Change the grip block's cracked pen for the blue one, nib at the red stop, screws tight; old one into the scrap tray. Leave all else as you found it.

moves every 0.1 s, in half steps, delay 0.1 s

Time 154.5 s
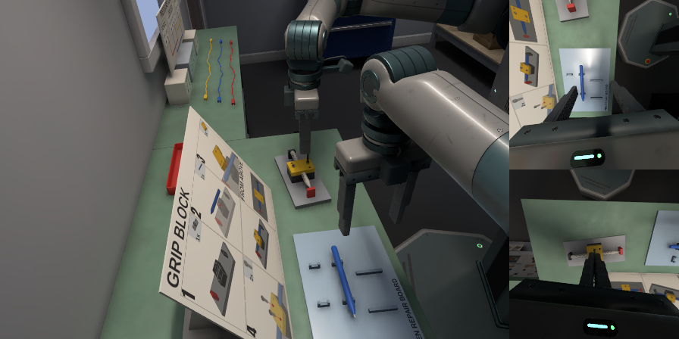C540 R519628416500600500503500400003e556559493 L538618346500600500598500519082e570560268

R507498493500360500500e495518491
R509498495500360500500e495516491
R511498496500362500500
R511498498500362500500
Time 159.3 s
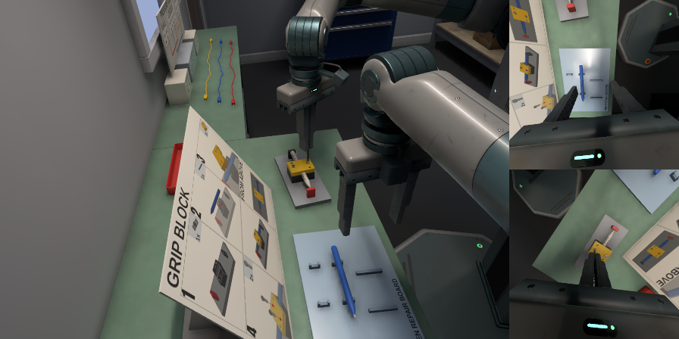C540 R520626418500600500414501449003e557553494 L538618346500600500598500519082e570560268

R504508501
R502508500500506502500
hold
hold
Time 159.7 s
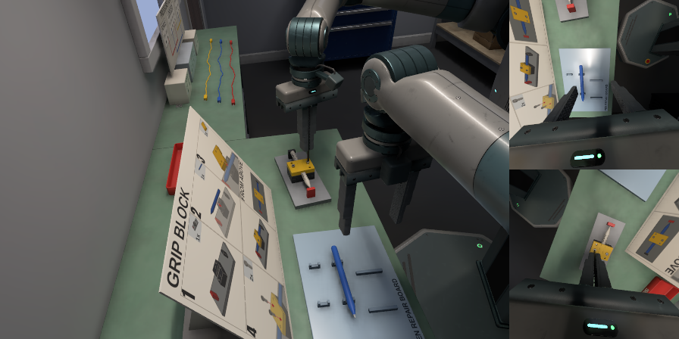C540 R520627418500600500408500462003e557552494 L538618346500600500598500519082e570560268

hold
R502500502
R502496502
hold
hold
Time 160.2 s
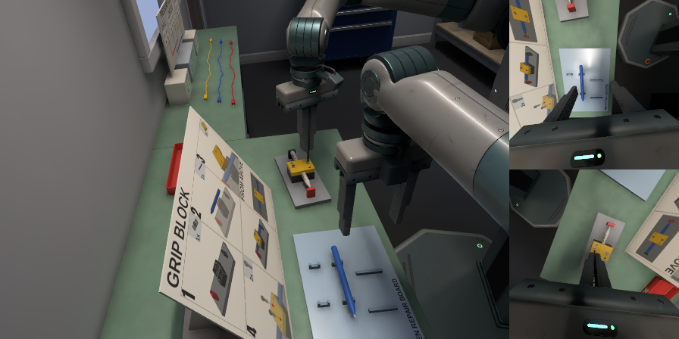C540 R520627418500600500408500462003e557552494 L538618346500600500598500519082e570560268

R504500501
R504506501
hold
hold
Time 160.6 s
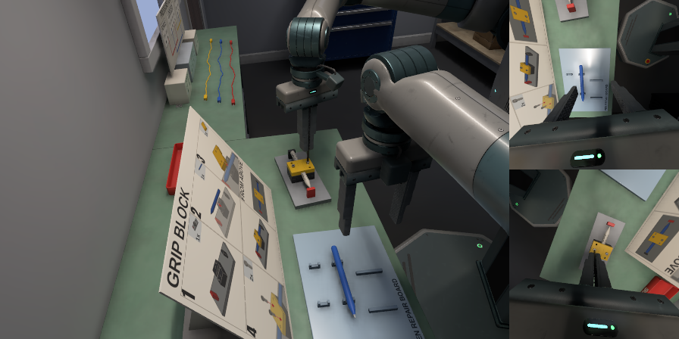C540 R520627418500600500408500462003e557552494 L538618346500600500598500519082e570560268

hold
R502500500500474498500
R500498500500444500500
R498498498500406500500
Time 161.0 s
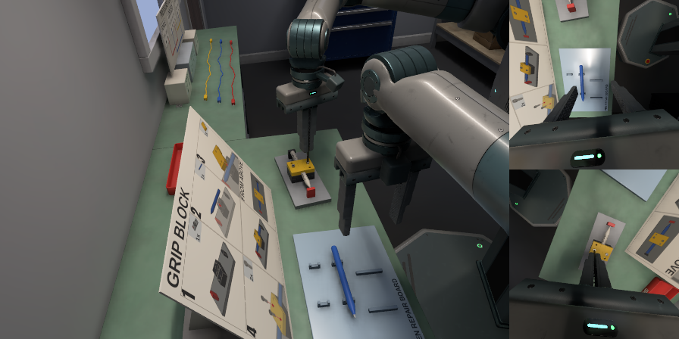C540 R520628418500600500409500458003e557553494 L538618346500600500598500519082e570560268

R499498496500382500500e495518493
R499498494500366500500
R499498494500360500500
R501498492500358498500e494522489
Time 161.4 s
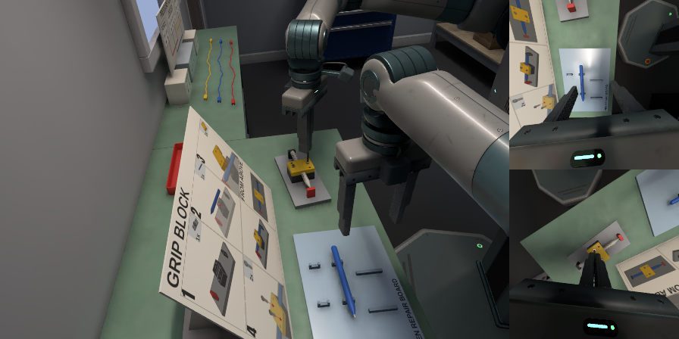C540 R519628417500600500452500412003e556556494 L538618346500600500598500519082e570560268

R503498492500358498500e495520491
R505498493500358500500e495518491
R507498493500358500500e495518491
R509498495500358500500e497518495
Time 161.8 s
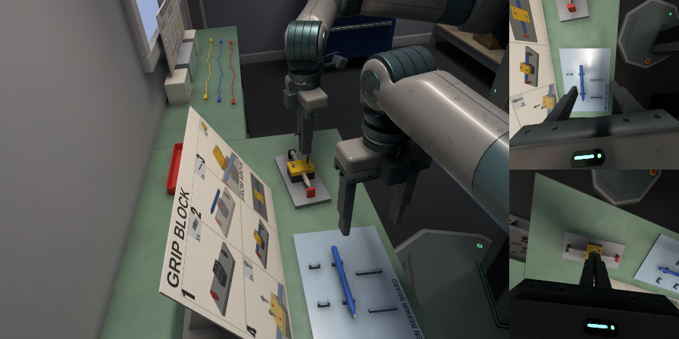C540 R519628415500600500536500407003e555559492 L538618346500600500598500519082e570560268

R511498496500358500500e497516495
R511498498500358500500e496520497
R512498500500358498500e497516495
R512498502500358498500e498516500
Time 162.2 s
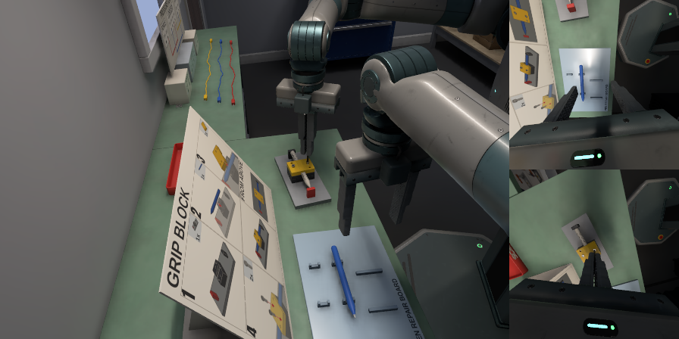C540 R520627414499600500594501467003e555562492 L538618346500600500598500519082e570560268

R512498504500358500500e498514500
R511498506500358500500e499514504
R511498506500358500500e499514504
R509498508500358500500e499514504
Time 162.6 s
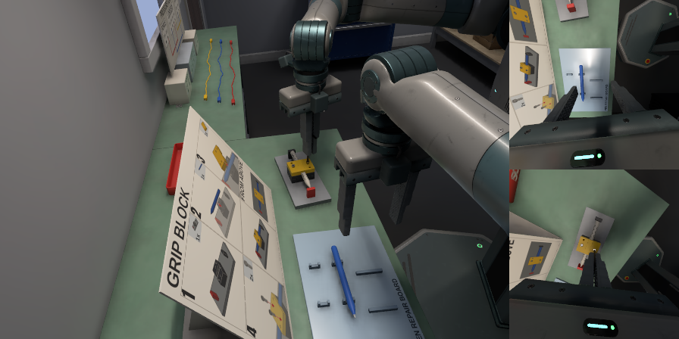C540 R521627414500600500587500550003e555564493 L538618346500600500598500519082e570560268

R507498509500358500500e499512504
R507498509500360500500e499514504
R504498511500362500500e499514504
R502498511500364500500e501512506
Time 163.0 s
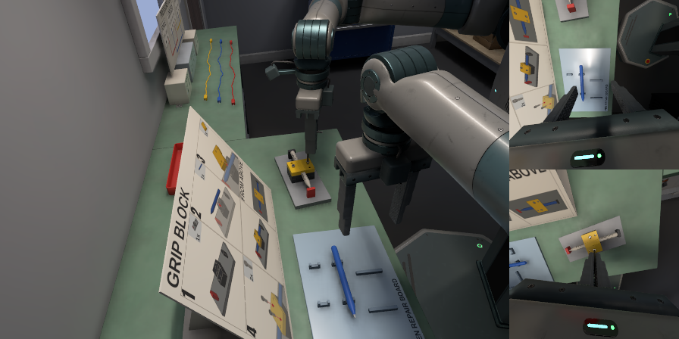C540 R522627416500600500519500598003e555566494 L538618346500600500598500519082e570560268

R500498510500366500500e500508502
R499498508500380500500
R499498506500400500500
R499496504500436500500
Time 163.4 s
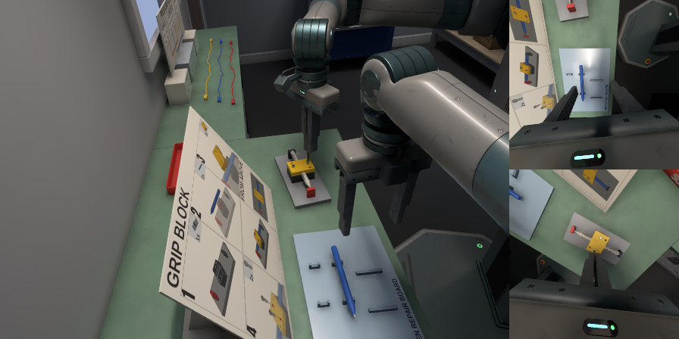C540 R522627417500600500442500582003e555567495 L538618346500600500598500519082e570560268

R502494502500468500500
hold
R504492501
R504492501500504500500
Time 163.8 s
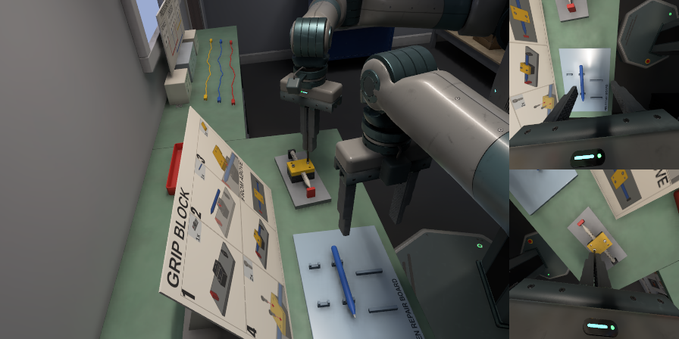C540 R522627417500600500422500562003e555568495 L538618346500600500598500519082e570560268

R502494500500510500500
R502496500500510500500
hold
hold
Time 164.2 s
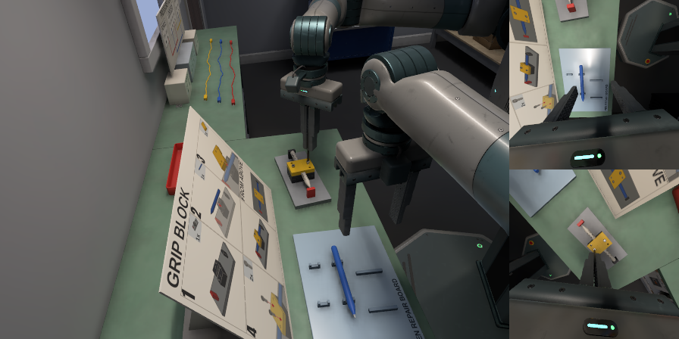C540 R522626417500600500424500565003e555567495 L538618346500600500598500519082e570560268

hold
R504496501500530500500
R504494499500562500500
R503494496500596500500e499492494
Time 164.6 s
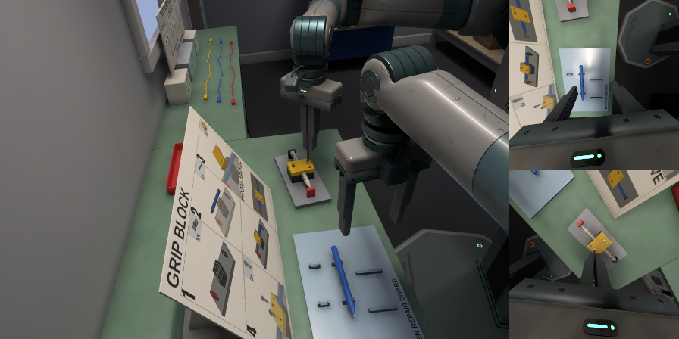C540 R522626417500600500427500569003e555567495 L538618346500600500598500519082e570560268

R501496494500618500500
R497498491500630500500
R495500491500636500500e497490483
R493498493502638500500e500486488
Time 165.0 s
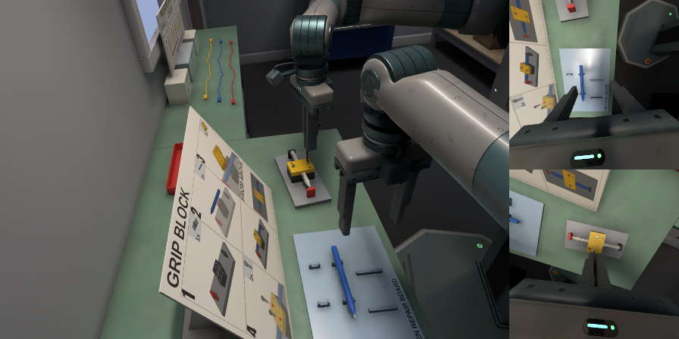C540 R522626416501600500484500599003e555566494 L538618346500600500598500519082e570560268

R491496492502638500500e499486484
R489498492500638502500e498490486
R485498493500638502500e498490486
R485498495500638500500e498492486
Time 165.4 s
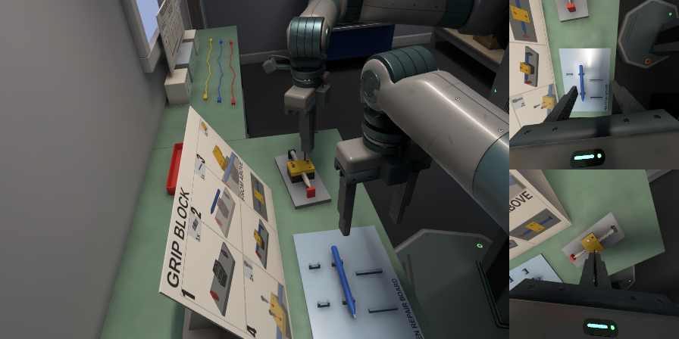C540 R520626414500600500563500578003e555563492 L538618346500600500598500519082e570560268

R483496495500638500500e497494481
R482498497500638500500e499490484
R482498499500636500500
R481498503500636500500
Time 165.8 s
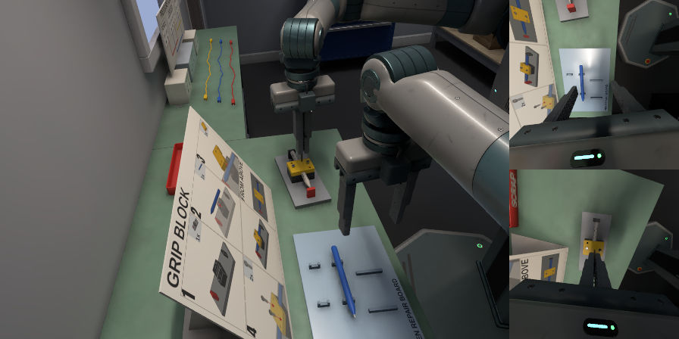C540 R516626413500600500600500505003e555562489 L538618346500600500598500519082e570560268

R483498503500636500500
R485498506500638500500e500490490
R487498506500638500500e500486490
R487496508500638500500e500484490
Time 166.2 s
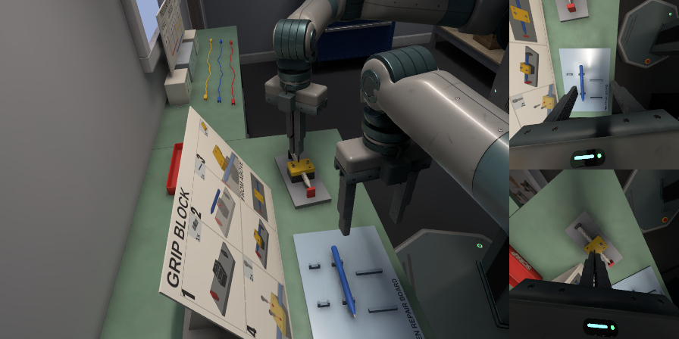C540 R513626413500600500571500430003e555560488 L538618346500600500598500519082e570560268

R491498507500638500500e501488494
R492498509500638500500e501490496
R494498509500638500500e502488498
R498498510500638500500e502486498
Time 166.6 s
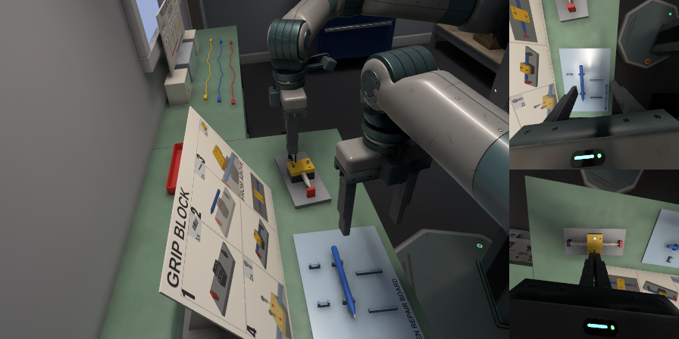C540 R511626415500600500495500400003e555557488 L538618346500600500598500519082e570560268

R503498509500636500500
R505498507500636500500
R507496505500636500500
R510496504500638500500e504480499
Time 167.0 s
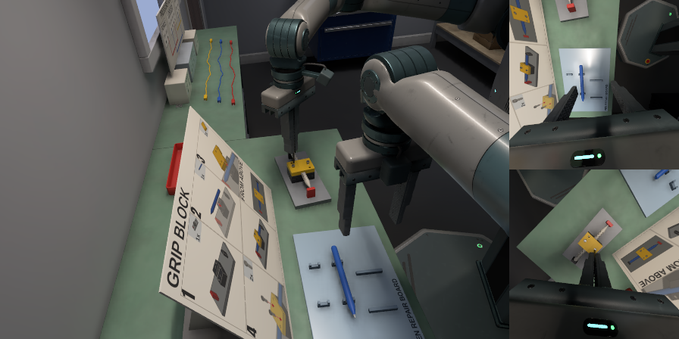C540 R510626416500600500423500436003e556554488 L538618346500600500598500519082e570560268

R510498504500634500500e505476497
R510504502500610500500
R508508501500580500500
R506514501500544500500
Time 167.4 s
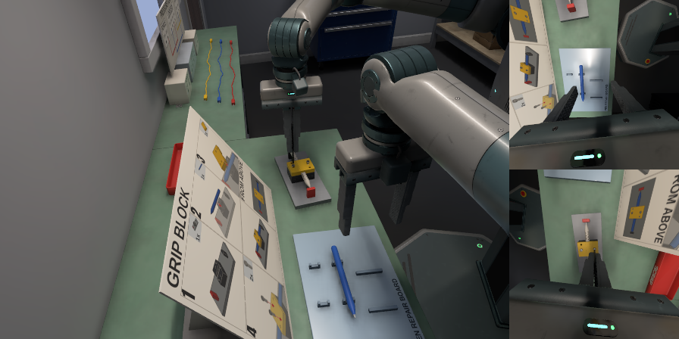C540 R511626416500600500400500510003e556550488 L538618346500600500598500519082e570560268

R504514501
hold
hold
R504502503500500500500
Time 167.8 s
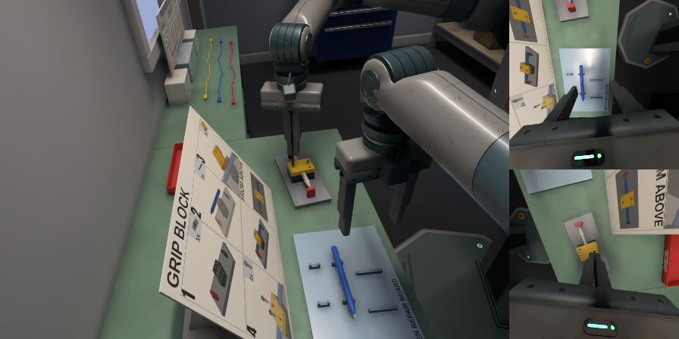C540 R512628416500600500404500529004e556551488 L538618346500600500598500519082e570560268

hold
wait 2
R502500502500474500500
R500498502500444500500
R498498502500408500500
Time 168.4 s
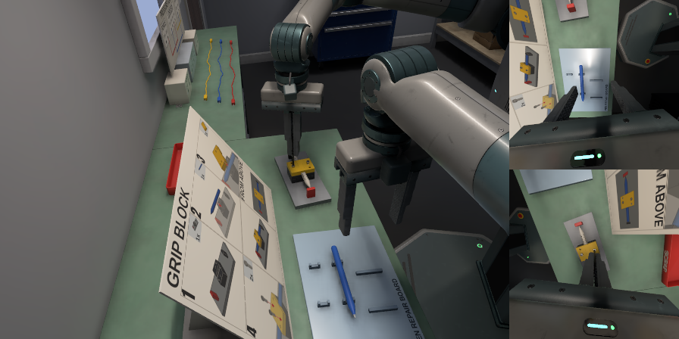C540 R512628416500600500403500526003e556551489 L538618346500600500598500519082e570560268

R496498501500382500500e493522493
R494498499500368500500
R496498497500362500500
R497498495500360500500e494524489
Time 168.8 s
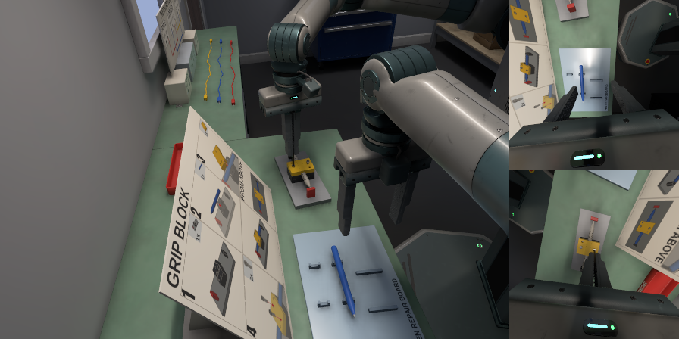C540 R511628416500600500407500463003e556554489 L538618346500600500598500519082e570560268

R497498495500360500500
R499498494500360500500e496518489
R501498494500360500500
R503498492500360500500
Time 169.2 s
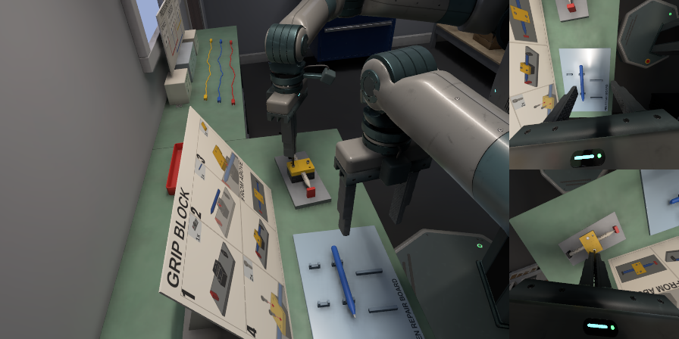C540 R509628415500600500466500406003e555558487 L538618346500600500598500519082e570560268

R505498493500360500500e496516489
R507498493500362500500e497512491
R509498495500362500500e497514493
R509498495500360500500e497514493
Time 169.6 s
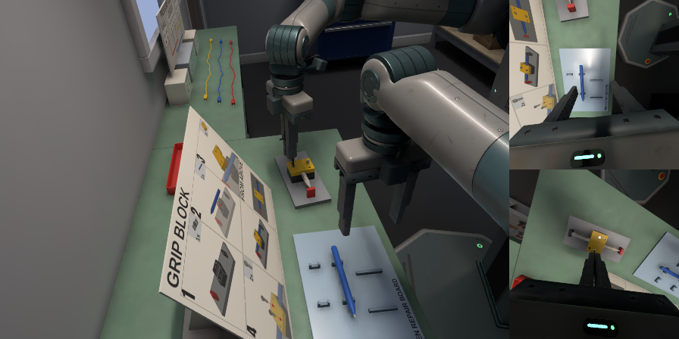C540 R510628413500600500548500412003e554560486 L538618346500600500598500519082e570560268

R511498498500360498500e499512496
R512498500500360500500
R512498500500360500500
R512498502500360500500
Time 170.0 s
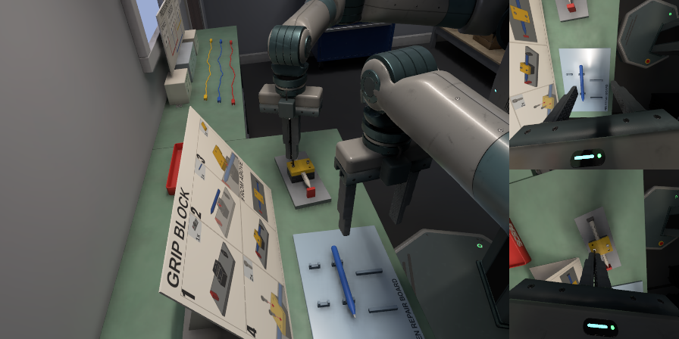C540 R511628412500600500597500478003e554562486 L538618346500600500598500519082e570560268

R512498504500362498500e498510498
R511498506500362500500e499510504
R509498508500360500500e501508506
R509498510500360500500e499510504
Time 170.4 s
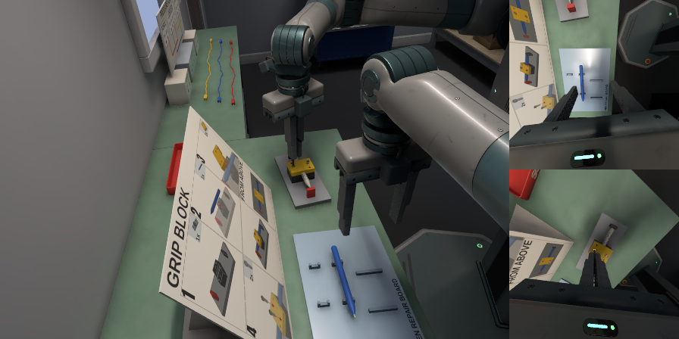C540 R512628413500600500581500558003e554564487 L538618346500600500598500519082e570560268

R507498509500360500500e499512504
R504498511500360500500e499512504
R502498511500360500500e500510502
R500498510500360500500e500510502
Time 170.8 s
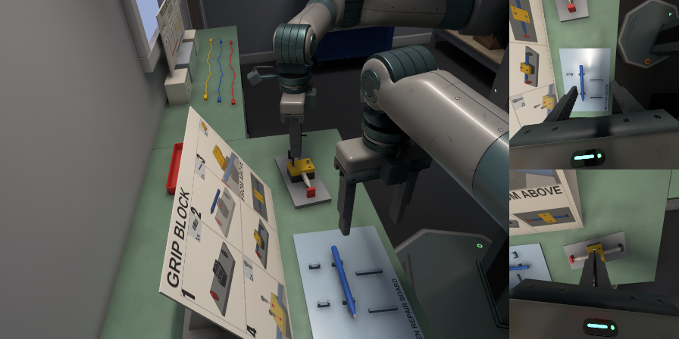C540 R513628414500600500510500600003e554566489 L538618346500600500598500519082e570560268

R500498510500364500500e500510502
R499498508500382500500e500506500
R499498506500408500500
R501492504
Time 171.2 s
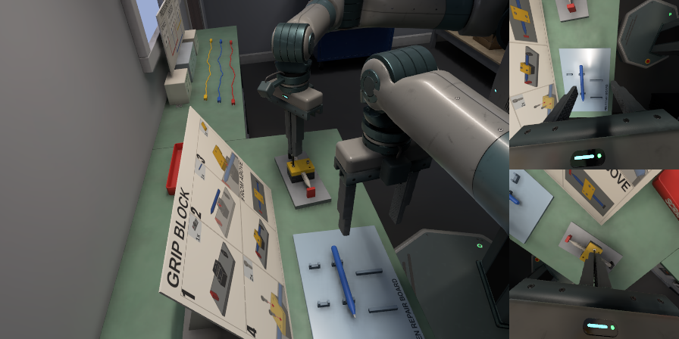C540 R513628415500600500435500576003e554567490 L538618346500600500598500519082e570560268

R504488503500488500500
R504488501500532500500
R506490499500568500500
R507496495500600500500
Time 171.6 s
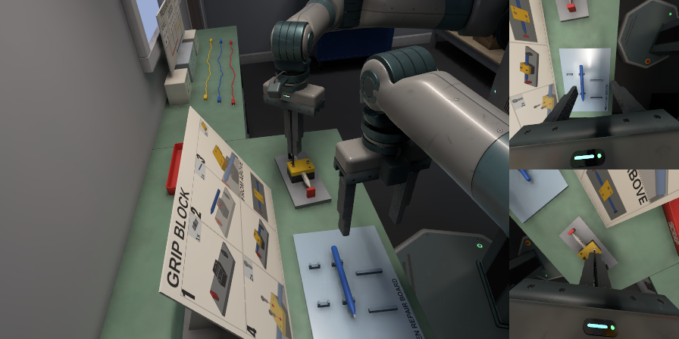C540 R512627416500600500424500564003e554566490 L537618346500600500598500519082e570560268

R505498493500620500500e499492492
R503498492500632500500e498490488
R503496494500638500500e499490492
R503498494500638500500
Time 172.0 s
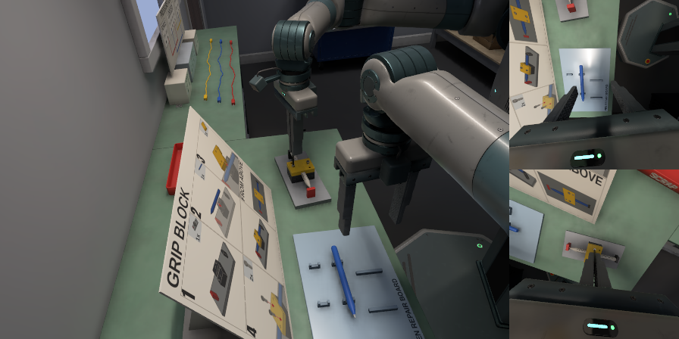C540 R513627415500600500480500598003e554565489 L538618346500600500598500519082e570560268

R501498494500638500500
R499498494500638500500e498490486
R497498493500640500500
R495498495502642500500
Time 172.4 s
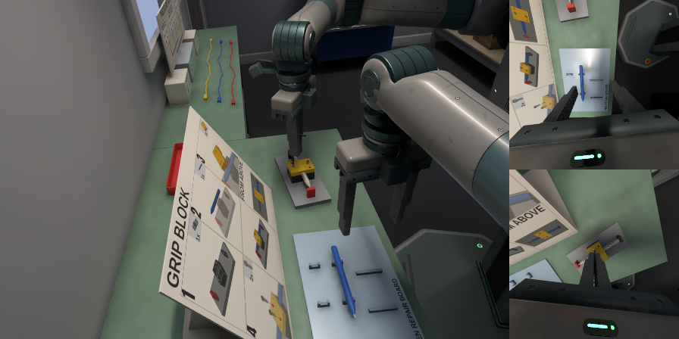C540 R513627413500600500560500580003e554564488 L538618346500600500598500519082e570560268

R494498497500644500500e498490486
R494498501500644500500
R493498503500646500500
R493498505500646500500e501490494
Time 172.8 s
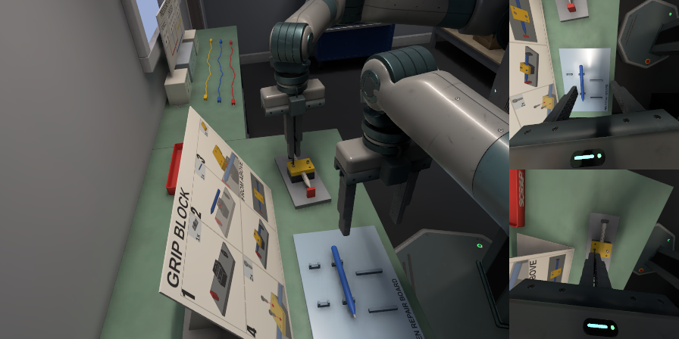C540 R511627412500600500600500506003e554562486 L538618346500600500598500519082e570560268

R493498505500646500500
R495496507500644500500
R499496508500642500500e501488496
R500498510500640500500e502486500
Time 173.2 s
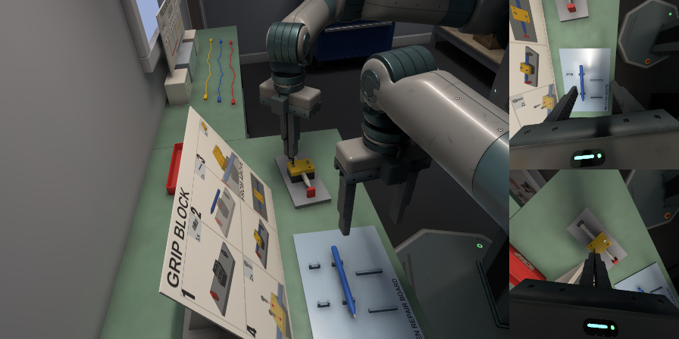C540 R510627413500600500568500427003e554560486 L538618346500600500598500519082e570560268

R500498510500638500500e502482498
R502498511500638500500
R504498511500640500500
R507498509500640500500e504484503
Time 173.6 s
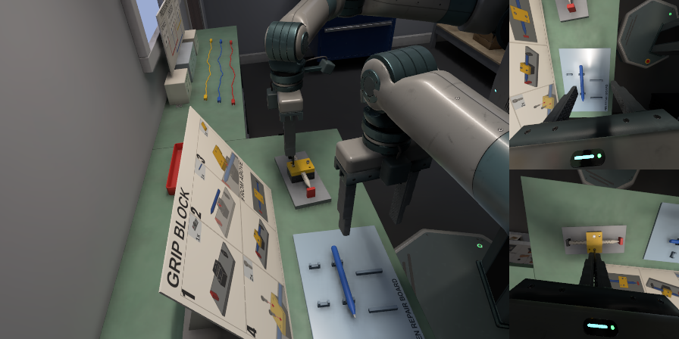C540 R509627414500600500491500400003e555557487 L538618346500600500598500519082e570560268

R509498508500640500500
R509498506500630500500
R507498505500606500500
R505502505500574500500
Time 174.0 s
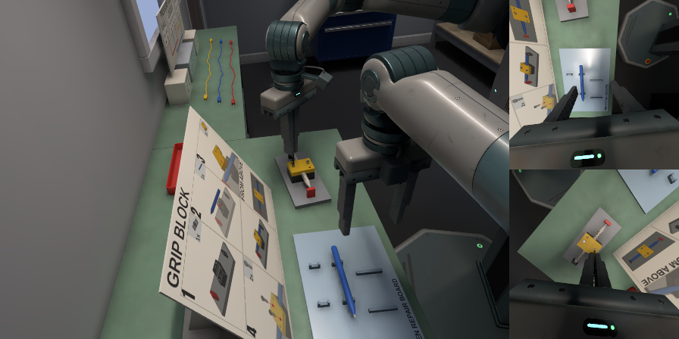C540 R510627416500600500420500440003e556554488 L538618346500600500598500519082e570560268

R504506503500540502500
R504508501
R504506501
hold
